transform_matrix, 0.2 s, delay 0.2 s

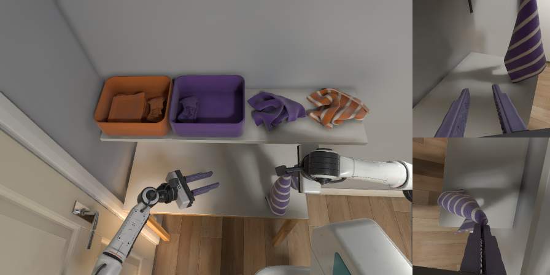R 434 12 1083, 34 4 -94, 94 0 34, 3. L 458 288 939, 46 -75 -47, -85 -52 0, 40. Base. Camera 61 202 1923, 51 11 -86, 6 -99 -8
right matrix: -0.012 0.941 0.338 0.434 0.999 0.000 0.036 0.012 0.034 0.338 -0.940 1.083; gripper: 0.003
left matrix: 0.248 -0.853 0.459 0.458 -0.403 -0.521 -0.752 0.288 0.881 0.002 -0.473 0.939; gripper: 0.040
base: 0.000 0.000 0.000

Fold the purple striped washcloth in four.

right matrix: 0.016 0.950 0.312 0.433 0.999 -0.002 -0.043 0.015 -0.040 0.313 -0.949 1.120; gripper: 0.005
left matrix: 0.248 -0.853 0.459 0.458 -0.402 -0.521 -0.753 0.289 0.881 0.002 -0.473 0.939
